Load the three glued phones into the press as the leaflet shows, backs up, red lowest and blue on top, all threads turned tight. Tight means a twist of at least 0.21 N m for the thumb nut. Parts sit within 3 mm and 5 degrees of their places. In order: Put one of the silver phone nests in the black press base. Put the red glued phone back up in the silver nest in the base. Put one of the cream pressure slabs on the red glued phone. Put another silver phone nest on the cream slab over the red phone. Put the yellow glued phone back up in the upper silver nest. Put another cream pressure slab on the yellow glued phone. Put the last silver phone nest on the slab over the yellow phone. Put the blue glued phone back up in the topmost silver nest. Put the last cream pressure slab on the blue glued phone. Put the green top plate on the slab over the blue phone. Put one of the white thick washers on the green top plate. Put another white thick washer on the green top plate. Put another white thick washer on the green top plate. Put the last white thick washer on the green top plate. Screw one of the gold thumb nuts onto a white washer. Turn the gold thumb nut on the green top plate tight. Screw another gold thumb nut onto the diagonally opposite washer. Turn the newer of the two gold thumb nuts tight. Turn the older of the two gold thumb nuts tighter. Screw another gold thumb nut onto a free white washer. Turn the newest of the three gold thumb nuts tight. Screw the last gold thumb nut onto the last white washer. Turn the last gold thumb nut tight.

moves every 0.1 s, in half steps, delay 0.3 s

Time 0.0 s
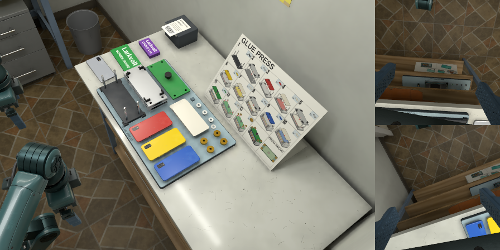C557 R436690318500600501458499591110e418651246 L379705392500600500458500591110e307660411

hold
R500496500 L500496500
R500486500e500486500 L500486500e500486500
R500472500e500470500 L500472500e500470500
R500460500e500460500 L500462500e500460500
R500452500e498458501 L500452500e502456499
R500450500e498458501 L500450500e501456497
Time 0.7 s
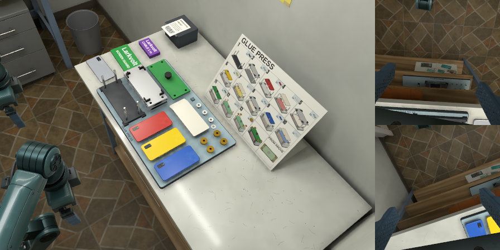C557 R436688318500600501458499591110e418650246 L379702392499600500458500591110e307659411

R500456500e500460500 L500456500e500458500
R500456500e500458500 L500456500e500458500
R500458500e500458500 L500458500e500458500
R500460500e500458500 L500460500e500458500
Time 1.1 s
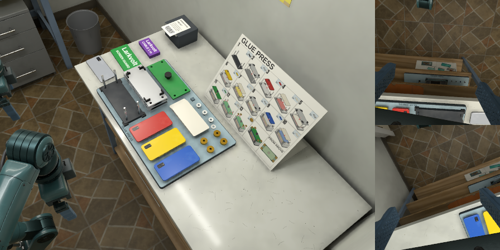C557 R436678318500600501458499591110e418641246 L379692392500600500458500591110e307649411

R500462500e500460500 L500462500e500460500
R500460500e500460500 L500460500e500460500
R500460500e500460500 L500460500e500460500
R500460500e500460500 L500460500e500460500
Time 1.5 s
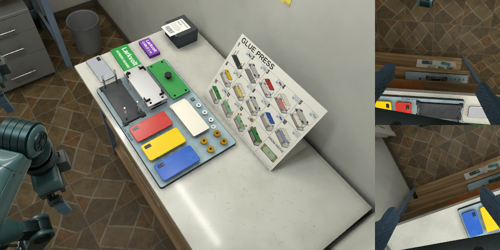C557 R436668318500600501458499591110e418631246 L379682392500600500458499591110e307640411

R500460500e500460500 L500462500e500460500
R500466500e502460499 L500466500e499462503
R500478500e502466496 L500478500e501468504
R500492500 L500492500
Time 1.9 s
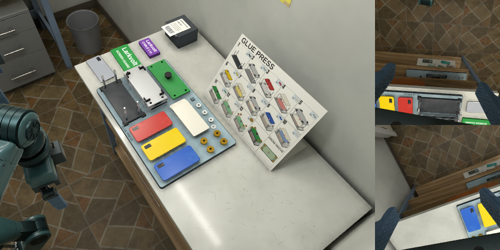C557 R436659318500600501458499591110e418622246 L379674392500600500458500591110e307631411

hold
hold
hold
hold
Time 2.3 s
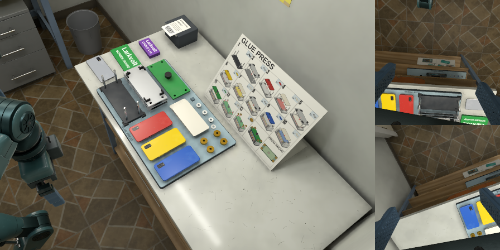C557 R436656318500600501458499591110e418616246 L379670392500600500458499591110e307625411

hold
B507500495
B518500486
B531500475
B542500466
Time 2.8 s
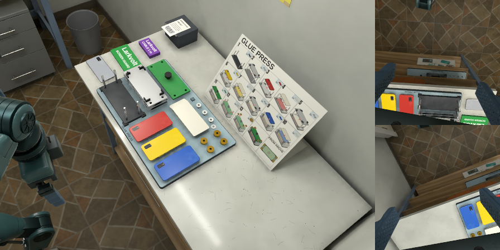C557 R436655318500600501458499591110e418616246 L379670392500600500458500591110e307625411

B551500460
B558499455
B561499452
B562498451
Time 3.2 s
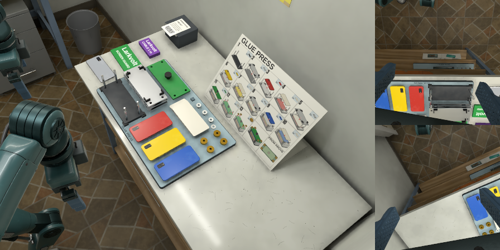C557 R451655315501600501466499594110e425616245 L400670394500600500465500594110e326625418

B561498452
B556499455
B549499460
B540500468
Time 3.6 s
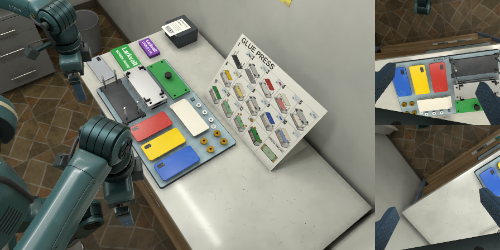C557 R478655308501600501480499598110e441616242 L439670393500600500480500598110e368625428

B529500477
B518500486
hold
hold
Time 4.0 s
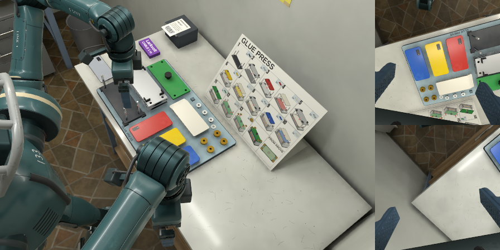C557 R497656299500600501492499600110e454616238 L468670388499600501491499600110e405625431

hold
hold
hold
hold
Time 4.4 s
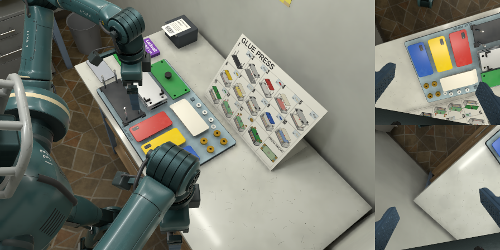C557 R499655298501600501493499600110e457616237 L472670388500600500492499600110e412625431

hold
L497506507500494500500
L495514513500486500500
L488526525500474500500
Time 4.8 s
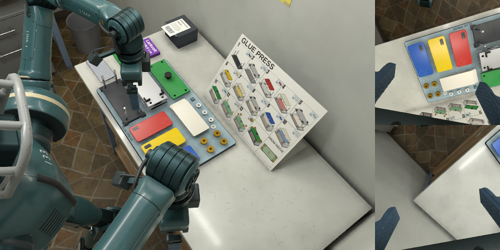C557 R499655298501600501493499600110e457616237 L472670388500600500492500600110e412625431

L482538538500464500500
L478548549500454500500
L474554554500448500500
L473556557500446500500
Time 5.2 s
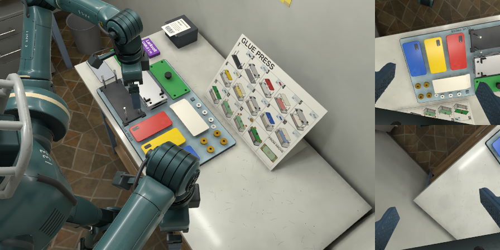C557 R499655298501600501493499600110e457616237 L470674392500600500478499597110e410627434

L475556556500446500500
L475556556501446502500e467578534
L475552553501450502500e461562521
L476550547502452499500e450532505
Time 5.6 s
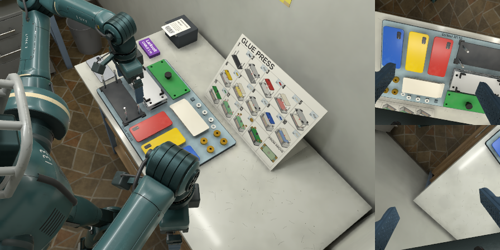C557 R499655298501600501493499600110e457616237 L463688405500600500438500578110e400644444

L476550547502452499500e444500489
L476552550501450502500e441476480
L474554554501448502500
L472556555500448500500
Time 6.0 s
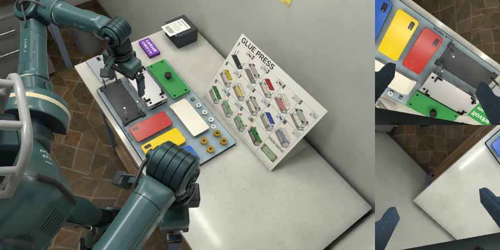C557 R499655298501600501493499600110e457616237 L458699416500600500413500550110e390653446

L473556557500446500500
L473556557500446500500
L475556556500446500500
L473556557501446502500
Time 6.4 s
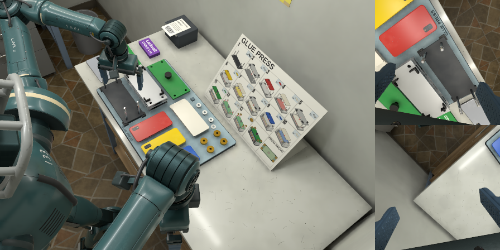C557 R499655298501600501493499600110e457616237 L453710426500600500401500516110e381648442

L474556554501446502500
L477552552500450500500
L478548546500456500500
L483536536502466499500
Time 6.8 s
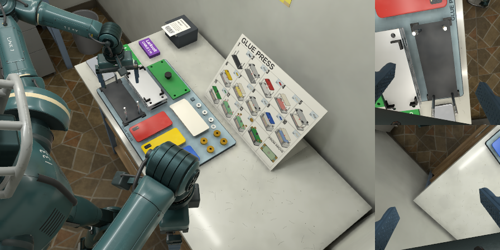C557 R499655298501600501493499600110e457616237 L447722438499600499403499475110e376644438

L488522522502478499500
L495510511500488500500
hold
L500500500
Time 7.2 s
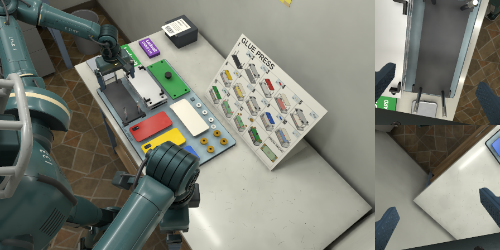C557 R499655298501600501493499600110e457616237 L443732447500600499415500447110e376643438

hold
L500500500
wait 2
L512500504500500500493
L529502511
L552504523500500500493
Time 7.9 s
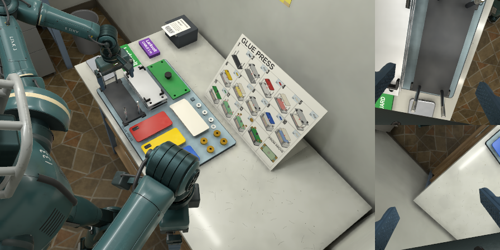C557 R499655298501600501493499600110e457616237 L442733448500600499417500444110e376643438

L573504530500500500493
L581506534
L581506534
L558504526
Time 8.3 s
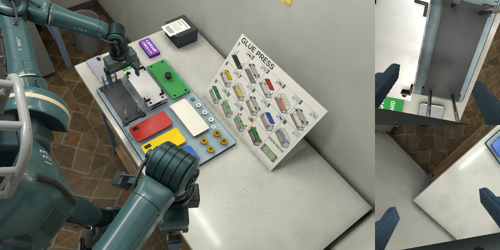C557 R499655298501600501493499600110e457616237 L451733452500600499417499444096e381647441

L536502514
L516500506
L504500502
hold
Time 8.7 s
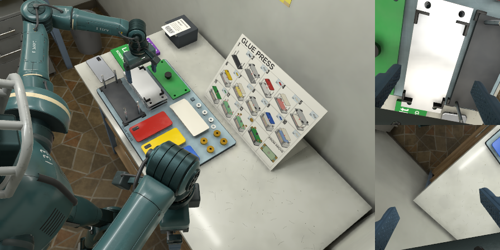C557 R499655298501600501493499600110e457616237 L466734458500600499417499444096e393660449

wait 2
L497508507500502500500
L492518513
L486536519
L484550523
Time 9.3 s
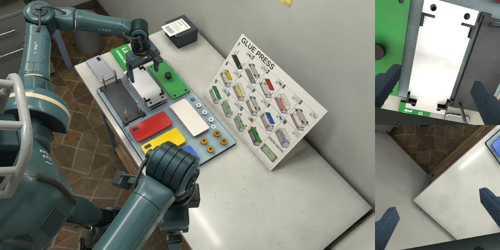C557 R499655298501600501493499600110e457616237 L467734459500600500417500444096e395662449

L491552516
L497548507
L500534500
L499520498
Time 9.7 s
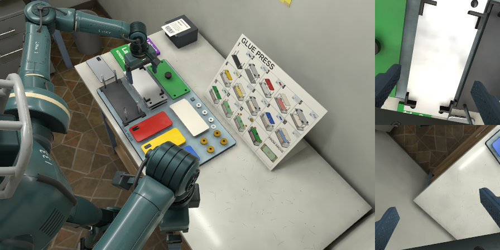C557 R499655298501600501493499600110e457616237 L464742463500600500416500445096e395662449

L500510500
hold
hold
L500500500501500502493
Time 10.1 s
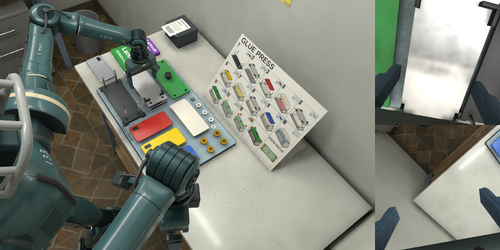C557 R499655298501600501493499600110e457616237 L464749463500600500416500445096e396665450

hold
L500500500500500500500
L500500500500500500493
hold
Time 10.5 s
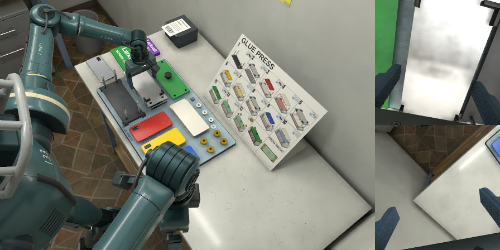C557 R499655298501600501493499600110e457616237 L464750463499600500416499445096e397665450

L500500500500500500493
hold
hold
L500498500500500500504
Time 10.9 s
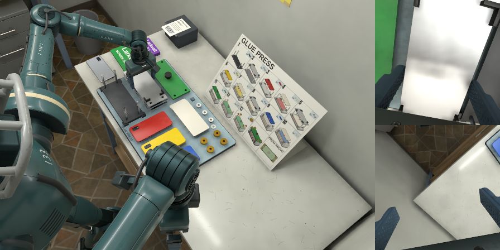C557 R499655298501600501493499600110e457616237 L464750463499600500416499445085e397665450

L500486500
L499470498
L493442493
L481422486
L453430469
L427452453e435426464
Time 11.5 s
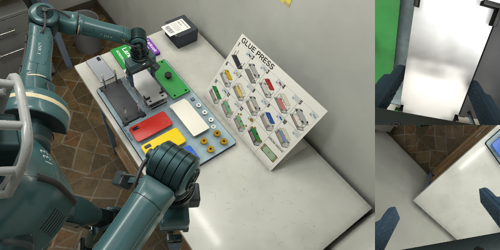C557 R499655298501600501493499600110e457616237 L464746463499600500416499445085e396664450

L418480447
L425502449
L447510464
L469506480
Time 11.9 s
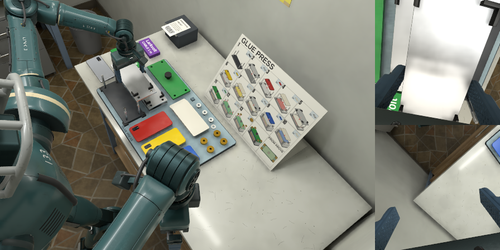C557 R499655298501600501493499600110e457616237 L450733454500600500417500445085e382647442

L486502490
hold
hold
hold
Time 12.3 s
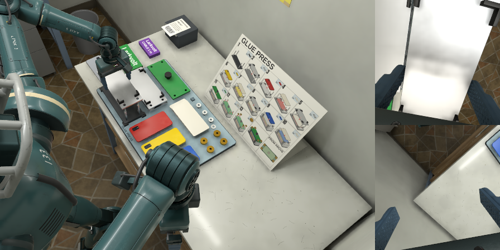C557 R499655298501600501493499600110e457616237 L442734448499600500417499445085e378642438

hold
L500506500
L500514500
L500516500
L500516500
L500520500
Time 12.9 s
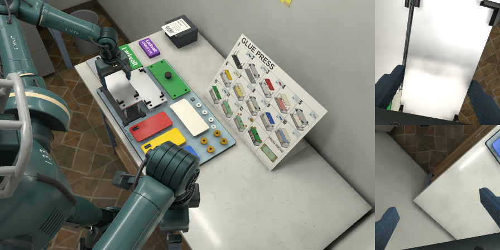C557 R499655298501600501493499600110e457616237 L442735448499600500417499445085e378642438

L500524500
L500524500
L500518500
L500510500
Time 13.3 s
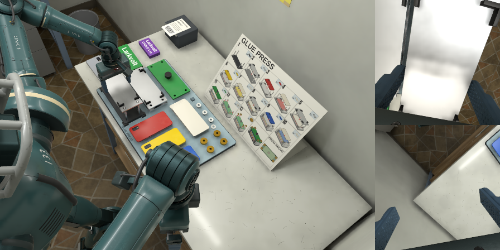C557 R499655298501600501493499600110e457616237 L442739448499600500417499445085e379644439

hold
hold
hold
L500512500
